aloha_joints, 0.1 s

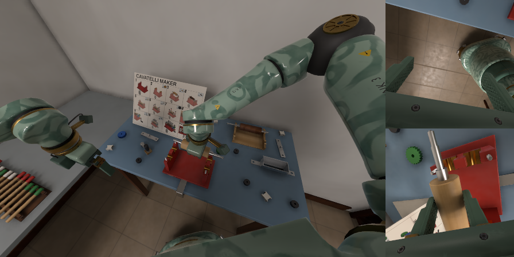R joints 115 18 -124 119 -122 78 -158, 414 -100 151, 21 -13 -97, -80 55 -25, 41. L joints 122 57 -126 126 -111 83 10, 392 260 193, 1 -1 -100, -50 -87 1, 110. Torso joints 331. Base. Camera 146 -14 586, 66 -13 -74, -19 -98 0
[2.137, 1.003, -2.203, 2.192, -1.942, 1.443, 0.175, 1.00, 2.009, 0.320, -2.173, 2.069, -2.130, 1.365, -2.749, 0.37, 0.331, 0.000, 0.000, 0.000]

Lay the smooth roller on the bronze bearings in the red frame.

[2.138, 1.004, -2.203, 2.193, -1.942, 1.443, 0.175, 1.00, 1.958, 0.289, -2.209, 2.058, -2.202, 1.322, -2.739, 0.28, 0.331, 0.000, 0.000, 0.000]
